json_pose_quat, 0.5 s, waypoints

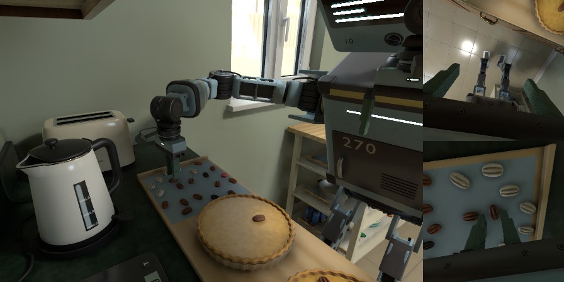R 560 -405 43, -1 0 -100, -1 -100 0, 25. L 339 82 251, 0 0 -100, 0 -100 0, 110. Base. Camera 875 185 413, -58 -73 -37, -78 63 -1
{"right": {"position": [0.560, -0.405, 0.043], "rotation": [0.002, 1.000, -0.006, -0.007], "gripper": 0.025}, "left": {"position": [0.339, 0.082, 0.251], "rotation": [0.000, 1.000, 0.000, 0.001], "gripper": 0.110}, "base": [0.000, 0.000, 0.000]}

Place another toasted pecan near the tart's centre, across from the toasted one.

{"right": {"position": [0.560, -0.406, 0.025], "rotation": [0.003, 1.000, -0.017, -0.007]}}
